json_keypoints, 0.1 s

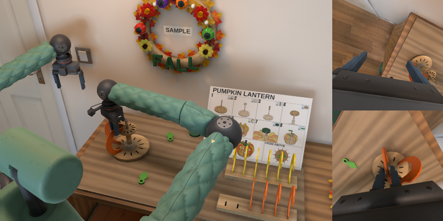R 593 275 149, 0 0 -100, 23 97 0, 17. L 639 574 265, 0 0 -100, 42 -91 0, 110. Camera -173 -580 1022, 66 49 -57, 57 -82 -5
{"right": {"points": [593.5, 275.6, 269.0, 588.5, 257.1, 149.1, 597.3, 293.3, 148.9]}, "left": {"points": [639.0, 574.5, 384.7, 666.9, 515.3, 265.0, 611.7, 633.0, 264.5]}}

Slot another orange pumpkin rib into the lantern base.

{"right": {"points": [593.5, 274.6, 271.4, 588.6, 256.2, 151.4, 597.3, 292.4, 151.3]}, "left": {"points": [638.8, 574.5, 384.9, 666.8, 515.2, 265.2, 611.6, 633.0, 264.6]}}
